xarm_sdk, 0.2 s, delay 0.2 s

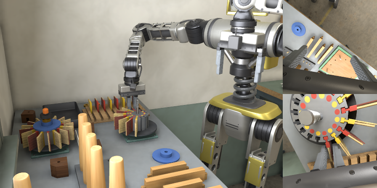R 323 -353 86, -1 0 -100, 91 -41 -1, 15. L 369 164 362, 0 0 -100, 0 100 0, 110. Base. Camera 1144 577 585, -65 -69 -32, -73 69 0
right.set_servo_cartesian([323.3, -352.9, 86.4, -179.4, 0.1, 65.8])
right.set_gripper_position(116)
left.set_servo_cartesian([369.0, 164.2, 361.8, -180.0, 0.0, -179.9])
left.set_gripper_position(850)
base.move(0.0, 0.0, 0.0)

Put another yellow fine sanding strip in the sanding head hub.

right.set_servo_cartesian([318.6, -360.1, 115.8, -179.5, 0.1, 65.8])
left.set_servo_cartesian([369.1, 163.9, 361.7, -180.0, 0.0, -179.9])
base.move(0.0, 0.1, 0.0)
